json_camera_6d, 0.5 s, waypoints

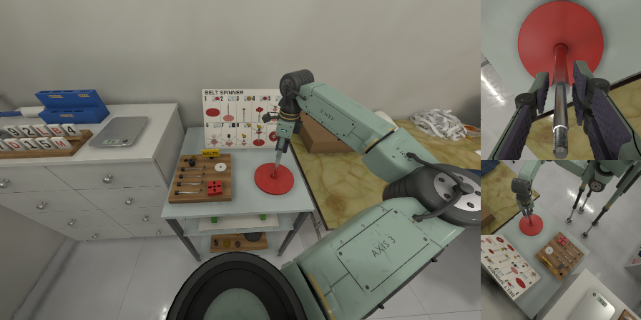R 154 -35 616, 0 70 71, 41 -65 64, 26. Base. Head -3 45. Camera 586, 0 -70 -71
{"arm": {"position": [0.154, -0.035, 0.616], "rotation": [-0.914, -0.289, 0.284, 0.405, -0.652, 0.641], "gripper": 0.026}, "base": [0.000, 0.000, 0.000], "head": [-0.050, 0.792]}

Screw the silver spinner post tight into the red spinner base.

{"arm": {"position": [0.154, -0.036, 0.617], "rotation": [-0.740, 0.479, -0.473, -0.673, -0.528, 0.518], "gripper": 0.026}, "base": [0.000, 0.000, 0.000], "head": [-0.049, 0.792]}
